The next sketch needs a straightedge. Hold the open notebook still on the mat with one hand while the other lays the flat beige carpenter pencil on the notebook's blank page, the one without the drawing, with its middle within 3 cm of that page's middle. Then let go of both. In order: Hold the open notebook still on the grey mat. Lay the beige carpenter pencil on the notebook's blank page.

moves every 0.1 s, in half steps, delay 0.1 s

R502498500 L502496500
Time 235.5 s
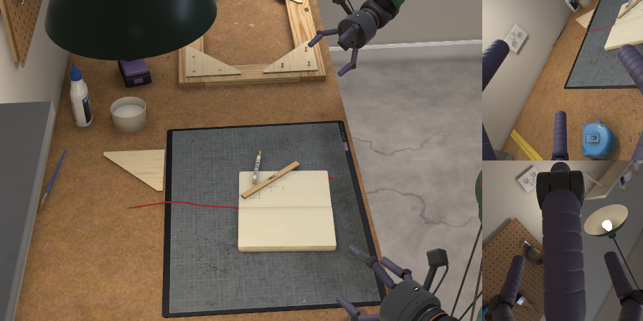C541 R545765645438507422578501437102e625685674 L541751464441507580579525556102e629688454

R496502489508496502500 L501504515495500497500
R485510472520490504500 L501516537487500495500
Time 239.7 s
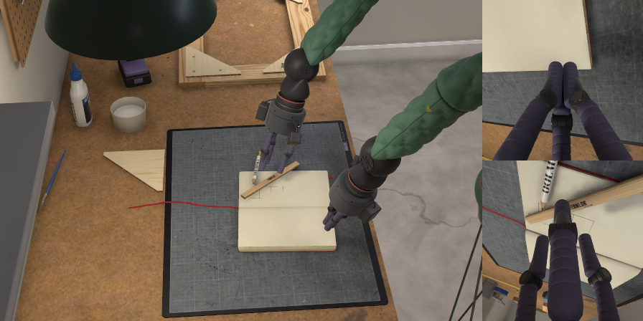C541 R508803589472593475569538562039e589689627 L538802540467592520593527525002e604675501

R497536493 L497538505500500498500
R498536498 L497538504e486542507
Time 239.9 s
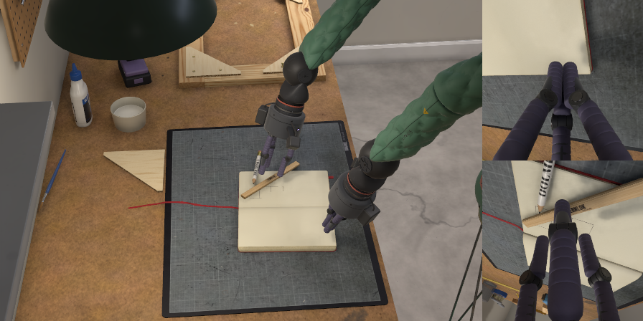C541 R508806589472593475570537561039e587692626 L538805541468592520593527525002e601678502

R502530498 L502532502e493538507
R504522501 L504524501e497528504
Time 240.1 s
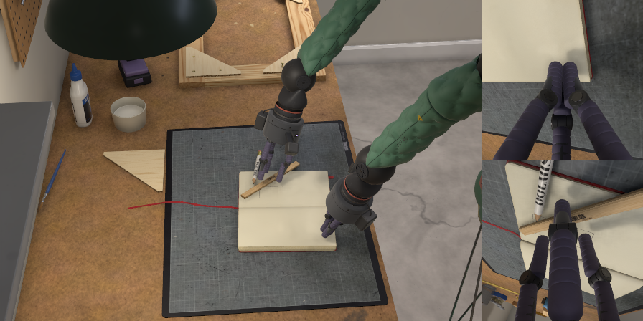C541 R508810589473593475570537561039e586694626 L537809541468593521593526525002e601681502

hold
R502504500
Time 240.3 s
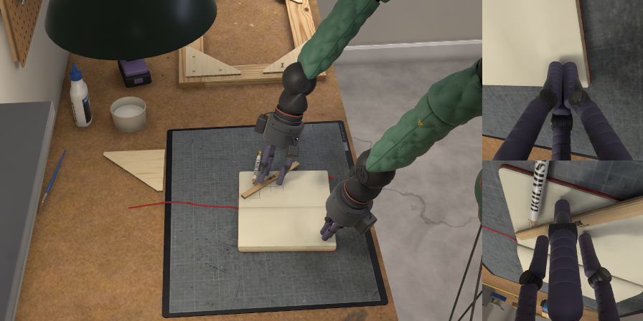C541 R508811589472593475570537561039e586695626 L537810541468592521593527525002e601682502

hold
hold
R504504501500500500461
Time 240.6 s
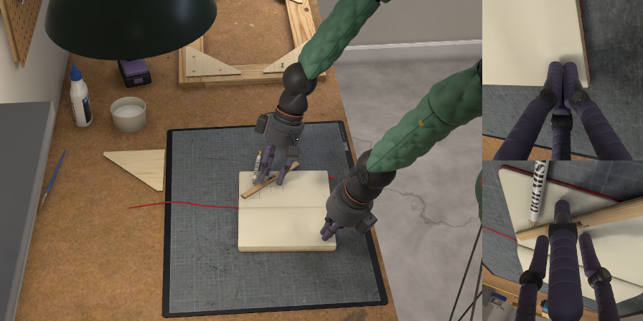C541 R508811589472593475570537561039e586695626 L537810541468592521593527525002e601682502

R505506503
hold
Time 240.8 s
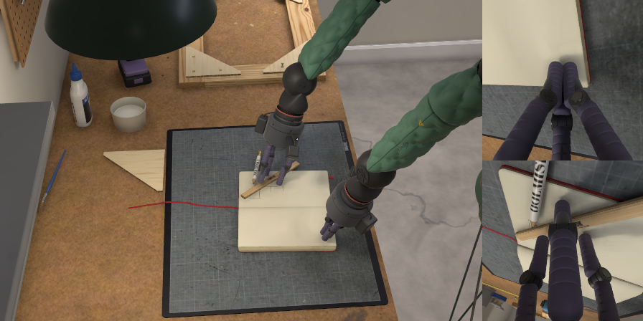C541 R508811589472593475570537561039e586695626 L537810541468592521593527525002e601682502

hold
hold
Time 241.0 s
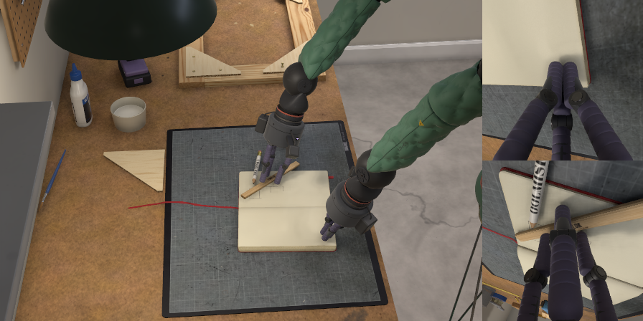C541 R508811589472593475570538561018e586695626 L537810541468592521593527525002e601682502

hold
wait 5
R504486493
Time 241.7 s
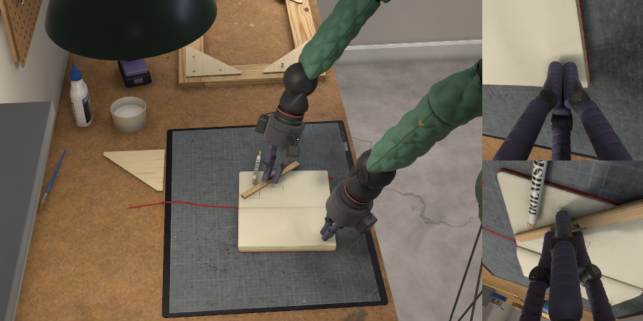C541 R508811589472593475570538561018e586695626 L537810541468592521593527525002e601682502

R505468485
R508448461500510500500
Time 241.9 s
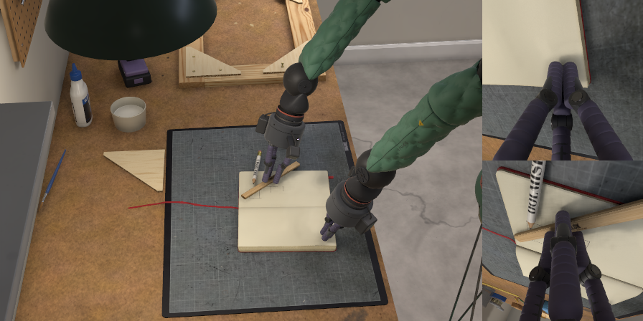C541 R509810588472593475570537561018e586694626 L537810541468592521593527525002e601682502

R513440437502520500500
R518450412502528500500
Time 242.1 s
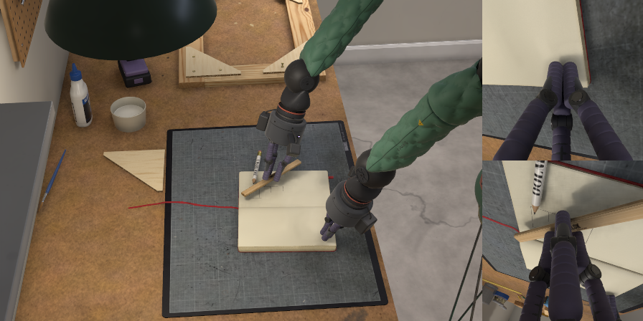C541 R509804583471593477573537557018e588690623 L537810541468592521593527525002e601682502

R521466396500532500500
R522486390500534500500
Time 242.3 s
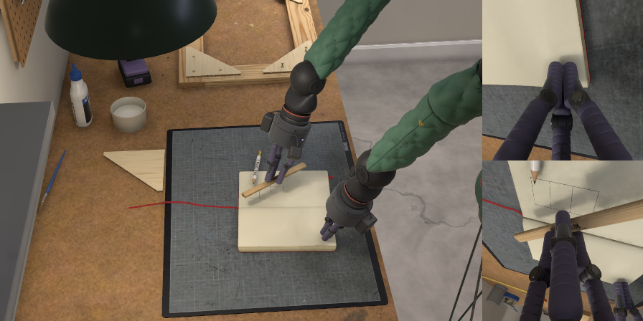C541 R511801574469593480578537550018e590688617 L537810541468592521593527525002e601682502

R522498394500536500500
R519512406500532500500
